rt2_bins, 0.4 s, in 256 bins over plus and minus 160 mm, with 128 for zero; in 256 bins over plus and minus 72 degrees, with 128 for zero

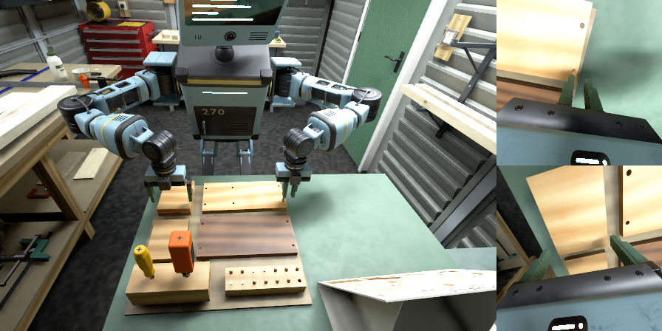R 488 -177 877, 0 1 -100, 0 100 1, 110. L 473 222 872, 4 0 -100, 0 100 0, 19. Base. Camera 1045 13 1461, -78 8 -63, 7 100 4

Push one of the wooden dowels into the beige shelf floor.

0 128 128 128 128 128 128 0 128 128 118 127 129 128 211 128 128 128
